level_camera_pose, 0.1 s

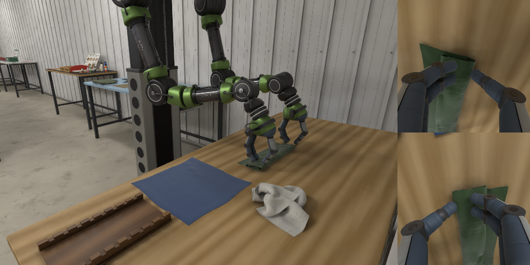R 206 377 779, 0 100 0, -73 0 68, 20, tips 0 -19 145, 12 18 147, -12 18 147. L 374 376 947, 0 100 0, 77 0 -64, 20, tips 0 19 146, 12 -18 147, -12 -18 147. Base. Camera 1279, 0 34 94, 100 1 0
R552594445500600500427500568020t500500500i500500500m500500500 L594594487500600500577500436020t500500500i500500500m500500500 B500500500

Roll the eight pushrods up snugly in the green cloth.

R552597444499600501427499568021t500500501 L594597486499600501577501436021
